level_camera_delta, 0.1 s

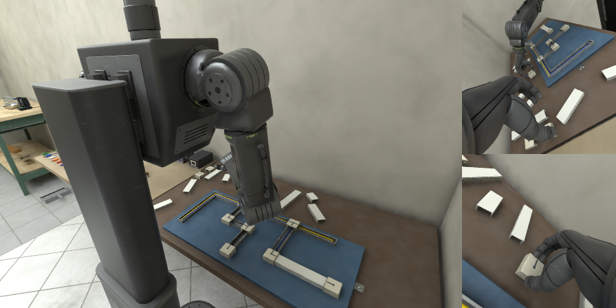R 29 557 857, 0 100 1, 57 -1 82, 31, tips 13 14 104, 20 57 105, 6 58 105, -8 33 51, -17 33 46. L -247 441 984, 0 100 0, -85 0 53, 50, tips 13 -8 105, 20 -71 105, 5 -70 105, -9 -34 56, -18 -33 50. Base. Camera 580, -2 42 91, 100 5 0

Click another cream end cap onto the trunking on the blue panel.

R512477485500489500485t502524494i499488497m499489496r500500499l500500498 L500500500500500500501t500499499i500500500m500499500r500500500l501500499 B500500500
